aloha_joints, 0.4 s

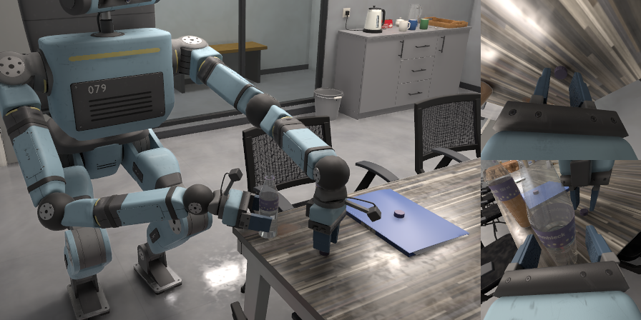R joints 40 -1 -48 76 -144 24 -7, 710 151 56, 62 76 -17, 77 -63 0, 78. L joints 76 5 -58 24 -123 89 41, 850 218 35, 0 0 -100, 43 -90 0, 34. Torso joints 40. Camera 1541 -450 650, -78 49 -40, 53 85 0
[1.326, 0.094, -1.017, 0.425, -2.148, 1.555, 0.712, 0.37, 0.705, -0.011, -0.833, 1.323, -2.509, 0.420, -0.115, 0.83, 0.040]

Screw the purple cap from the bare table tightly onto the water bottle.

[1.316, 0.089, -1.018, 0.412, -2.151, 1.537, 0.756, 0.37, 0.706, -0.014, -0.833, 1.319, -2.511, 0.419, -0.116, 0.83, 0.040]
